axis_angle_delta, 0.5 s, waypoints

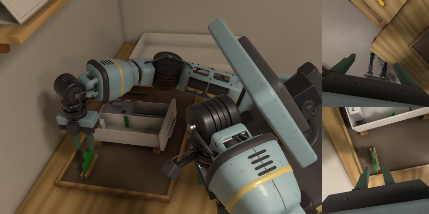R 662 -316 112, -1 -1 -100, -89 46 0, 34. L 412 131 282, 0 0 -100, 0 -100 0, 110. Base. Camera 586 615 903, -14 -79 -60, -97 23 -7

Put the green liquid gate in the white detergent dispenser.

right position: 0.0 0.0 -3.5; rotation: 0.01 -0.03 1.00 0.5
left position: 0.0 0.0 0.0
base: 0.0 0.0 0.0
